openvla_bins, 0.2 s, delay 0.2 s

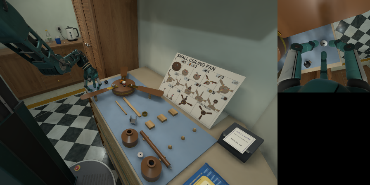R -317 -31 942, 2 81 58, -96 -15 25, 34, tips 0 -26 152, 22 12 152, -22 13 153. Base. Camera 566, -2 -81 -58

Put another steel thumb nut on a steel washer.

128 134 133 128 128 128 58 128 128 128 128 128 128 128 128 128 128 128 128
